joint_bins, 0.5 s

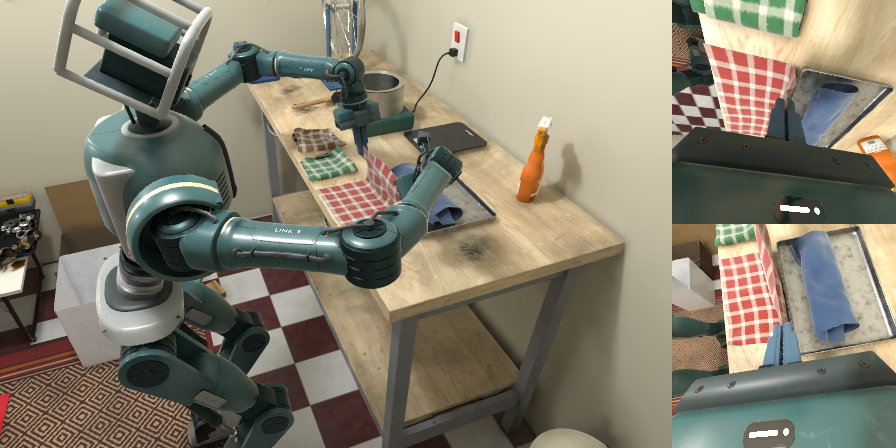R joints 98 39 -99 84 -52 56 -58, 547 -75 1003, 8 67 -74, 99 -1 10, 2. L joints 99 42 -92 89 -80 81 -43, 531 171 992, 11 -21 -97, 99 0 11, 2. Torso joints 360. Base. Camera 68 -913 1647, 26 75 -61, 94 -34 -1

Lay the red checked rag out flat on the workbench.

134 148 118 177 97 94 149 7 127 153 126 178 103 108 152 8 128 128 128 128
